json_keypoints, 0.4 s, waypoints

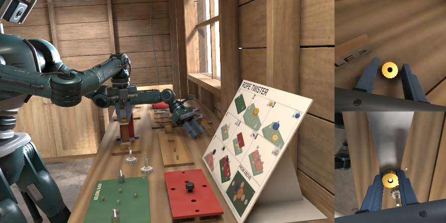R 435 66 134, -1 0 -100, 92 40 -1, 25. L 709 212 22, 58 -37 -73, -54 -84 0, 38. Base. Camera 726 -1057 381, -11 97 -20, 99 10 -6
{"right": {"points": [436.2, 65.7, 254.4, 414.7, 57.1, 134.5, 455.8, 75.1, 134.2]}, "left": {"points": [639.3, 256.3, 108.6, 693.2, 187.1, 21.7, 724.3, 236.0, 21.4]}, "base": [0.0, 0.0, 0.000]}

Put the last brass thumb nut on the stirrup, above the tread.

{"right": {"points": [437.0, 65.6, 254.4, 419.0, 58.5, 134.5, 453.2, 73.2, 134.3]}, "left": {"points": [639.6, 255.9, 107.6, 703.8, 202.9, 20.6, 714.5, 219.8, 20.6]}}
